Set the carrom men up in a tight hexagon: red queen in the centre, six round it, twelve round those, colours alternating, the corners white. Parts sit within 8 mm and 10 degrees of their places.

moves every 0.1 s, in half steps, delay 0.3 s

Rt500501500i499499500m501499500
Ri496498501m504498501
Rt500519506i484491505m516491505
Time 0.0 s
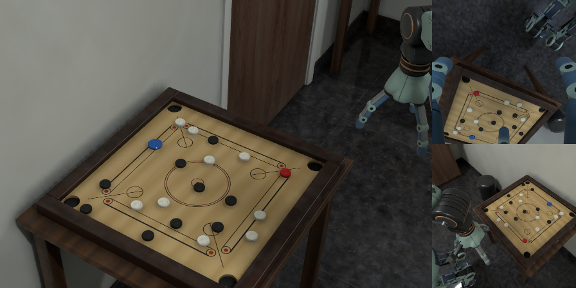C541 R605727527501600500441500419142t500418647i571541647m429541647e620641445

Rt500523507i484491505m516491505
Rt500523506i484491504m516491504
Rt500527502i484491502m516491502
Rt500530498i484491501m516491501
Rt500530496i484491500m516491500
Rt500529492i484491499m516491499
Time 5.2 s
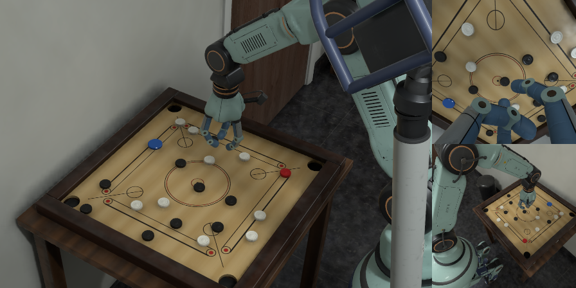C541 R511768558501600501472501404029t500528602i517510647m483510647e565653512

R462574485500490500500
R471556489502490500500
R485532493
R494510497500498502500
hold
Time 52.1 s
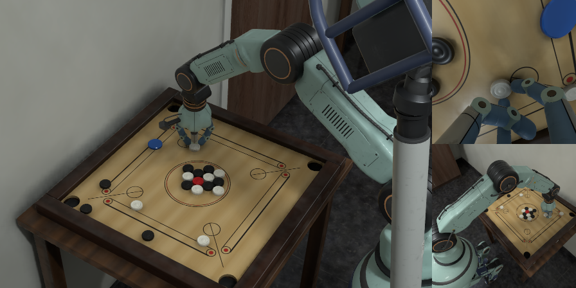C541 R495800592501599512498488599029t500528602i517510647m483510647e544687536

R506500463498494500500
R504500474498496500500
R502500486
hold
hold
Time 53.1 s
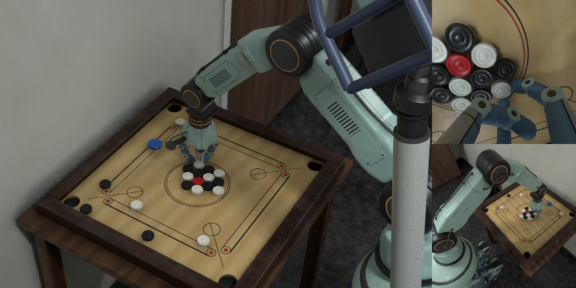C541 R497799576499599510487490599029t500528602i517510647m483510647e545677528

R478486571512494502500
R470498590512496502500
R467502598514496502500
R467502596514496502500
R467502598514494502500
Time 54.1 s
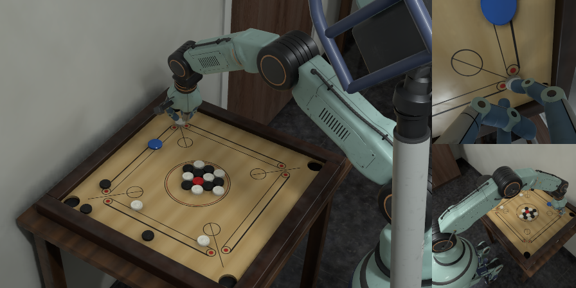C541 R485793615495596528478471593029t500528602i517510647m483510647e543694540

hold
R500500500502500500500
hold
hold
R500516500
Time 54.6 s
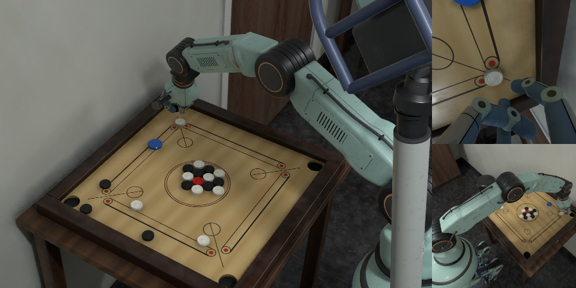C541 R483793622493594532477467591029t500528602i517510647m483510647e542701543

R500532500
R498532500
R498522500
R501512496
R503506492500498500500
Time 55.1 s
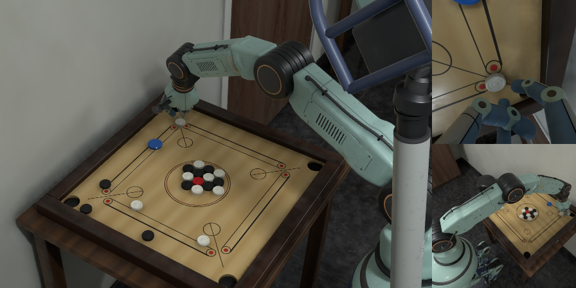C541 R483798622493594533477467591029t500528602i517510647m483510647e542702543

R503502480498494500500
R506500466496490499500
R504498452494486499500
R498498441492482499500
R492498428490490496500
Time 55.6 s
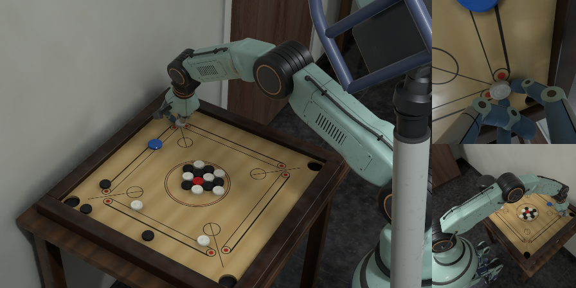C541 R483800619492595532474467591029t500528602i517510647m483510647e541702543

R488498417489498496500
R483498408489498494500
R484498406489492494500
R486498416489480494500
R492500432489470496500
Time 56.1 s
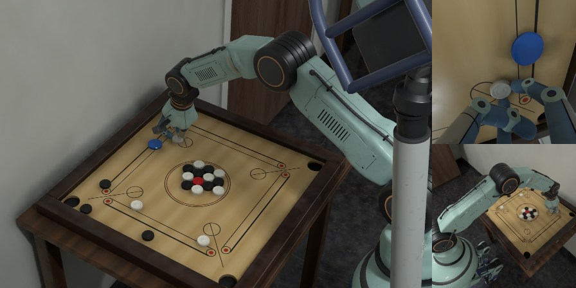C541 R482800600492597523465475590029t500528602i517510647m483510647e541692537

R495500446492466497500
R499500459494464497500
R502500468494466497500
R505500470496468497500
R512500468496474497500
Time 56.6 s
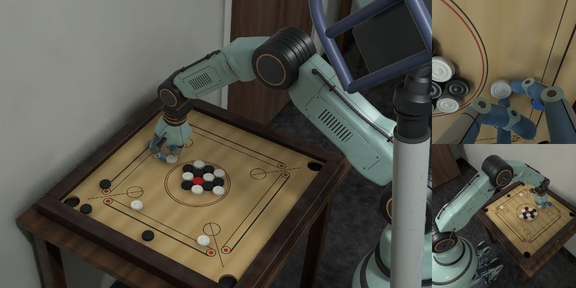C541 R479800580492599514444484581029t500528602i517510647m483510647e539686529

R516498464495482495500
R518500469497486495500
R516500478496490497500
R510500492
R504500499
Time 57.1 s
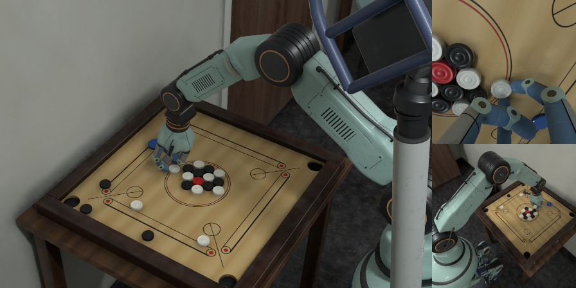C541 R481799571492599508425489566029t500528602i517510647m483510647e540682527

hold
hold
R498486502500504500500
R492474501502506500500
R477470490504506503500
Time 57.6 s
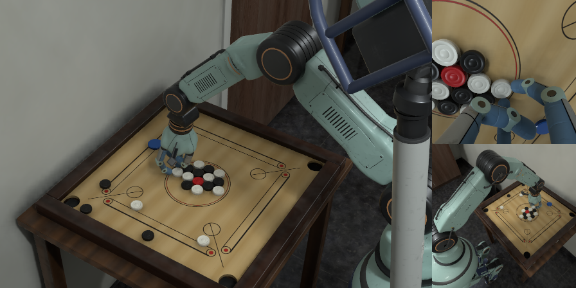C541 R483799569492600506423490564029t500528602i517510647m483510647e541680526

R461472477505506505500
R441484463507504507500
R427496455507504507500
R421502452507504507500
R419502450507506507500
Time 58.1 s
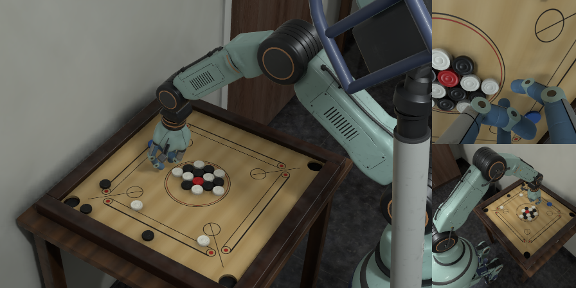C541 R477793566490599510427486567029t500528602i517510647m483510647e541678523

R421502450507506507500
R419500450507504507500
R419502451507504509500
R421502452507504509500
R421502452507504507500
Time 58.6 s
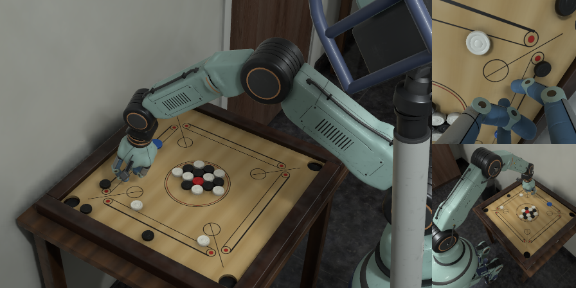C541 R455793553485597517431477569029t500528602i517510647m483510647e532684515

R421500452507504507500
R432502458507504507500
R449502467507504507500
R472500483
hold
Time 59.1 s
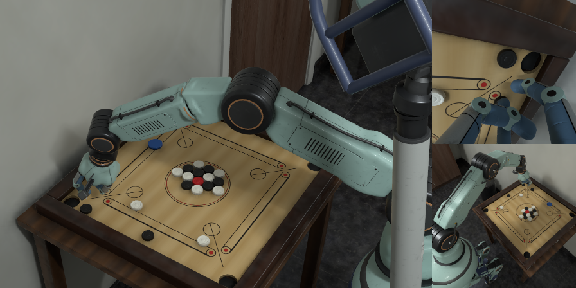C541 R433793541480595524436468570029t500528602i517510647m483510647e522695507

R500500502500500502500
hold
hold
R500516500
R502532500
